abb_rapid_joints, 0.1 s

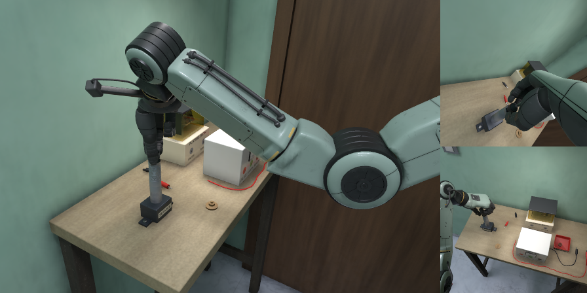R joints -19 44 75 -35 -101 56, 768 118 170, 0 0 -100, 65 -76 0, 23, tips 19 35 148, 31 77 150, 8 78 149, -13 49 73. Torso joints 667. Camera 359 542 484, 44 -77 -45, -85 -52 6
MoveAbsJ [-18.5,44.1,75.2,-34.7,-101.4,55.7], vmax, fine, tool0;
g_MoveTo 23.0;
Set_thumb [18.8,35.5,148.1];
Set_index [30.9,77.2,149.9];
Set_middle [7.9,78.0,149.3];
Set_ring [-13.4,48.5,73.4];
Set_torso [667.0];

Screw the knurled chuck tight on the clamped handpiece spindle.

MoveAbsJ [-15.8,39.4,84.3,-25.6,-94.9,36.7], vmax, fine, tool0;
g_MoveTo 23.3;
Set_thumb [19.7,34.6,148.1];
Set_middle [7.9,77.9,149.2];
Set_ring [-13.4,48.5,79.4];
